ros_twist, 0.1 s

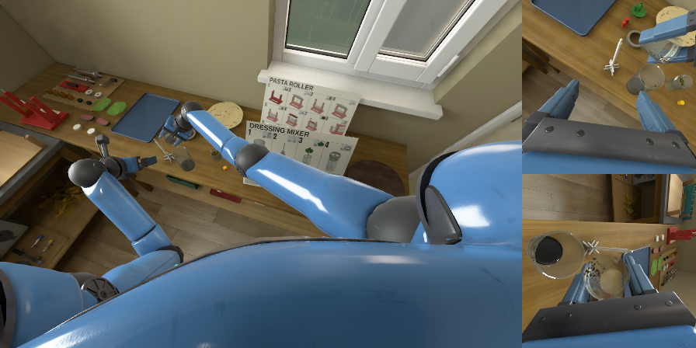R 663 269 164, 18 68 -71, 26 66 71, 52. L 549 362 195, 64 -8 -77, -12 -99 0, 94. Base. Camera 93 -13 782, 45 -10 -89, -22 -98 0

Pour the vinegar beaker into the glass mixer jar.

right_twist: {linear: {x: 0.016, y: -0.069, z: 0.038}, angular: {x: -0.02, y: 1.20, z: -1.42}}
right_gripper: {position: 0.041}
left_twist: {linear: {x: 0.000, y: 0.000, z: 0.000}, angular: {x: 0.00, y: 0.00, z: 0.00}}
left_gripper: {position: 0.094}
cmd_vel: {linear: {x: 0.000, y: 0.000}, angular: {z: 0.00}}
